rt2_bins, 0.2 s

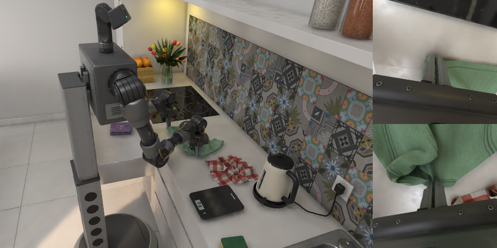R 493 -141 382, 8 1 -100, 97 -24 8, 2. L 471 222 382, 5 0 -100, 99 -13 5, 4. Base. Camera -219 -1240 1323, 43 75 -50, 88 -46 6

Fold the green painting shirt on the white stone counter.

0 128 122 128 127 127 135 255 128 128 128 128 128 128 242 128 128 128
